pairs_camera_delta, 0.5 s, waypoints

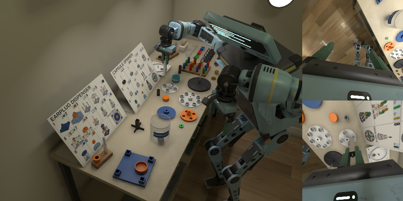R 92 -250 1637, 0 77 63, -84 -34 41, 15. L 265 83 994, -1 77 63, -24 -62 75, 110. Base. Camera 1048, 1 -78 -63

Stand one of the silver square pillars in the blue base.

R: position x=-1 y=+1 z=-2 rotation rx=+0.2 ry=+0.0 rz=-0.1 grip=-8 | L: position x=-1 y=+2 z=-1 rotation rx=+0.1 ry=+0.1 rz=-0.1 | base forward=+46 left=+53 turn_left=+0.0
